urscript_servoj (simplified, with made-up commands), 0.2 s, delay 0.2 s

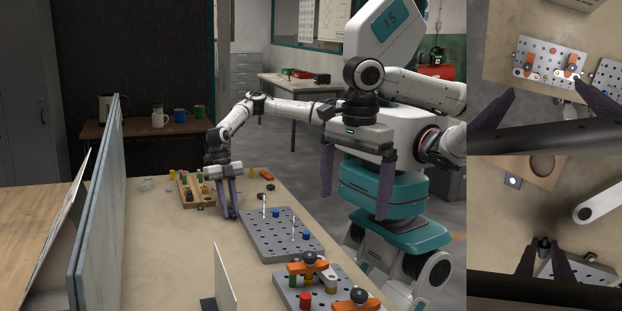R joints 100 48 -110 90 -66 66 -58, 505 -199 868, -1 34 -94, -100 -3 0, 27. L joints 134 44 -118 69 -63 105 -149, 499 360 1126, 0 0 -100, 17 -99 0, 128. Torso joints 317. Base. Camera 1066 963 1476, -42 -86 -30, -90 44 0
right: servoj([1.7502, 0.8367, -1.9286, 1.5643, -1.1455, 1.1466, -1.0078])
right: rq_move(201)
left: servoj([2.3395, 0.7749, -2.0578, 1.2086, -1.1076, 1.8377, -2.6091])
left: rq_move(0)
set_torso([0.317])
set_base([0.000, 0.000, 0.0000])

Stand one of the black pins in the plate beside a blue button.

right: servoj([1.7841, 0.8343, -1.9054, 1.5552, -1.1253, 1.1993, -1.0089])
right: rq_move(255)
set_base([0.000, 0.000, 0.0001])
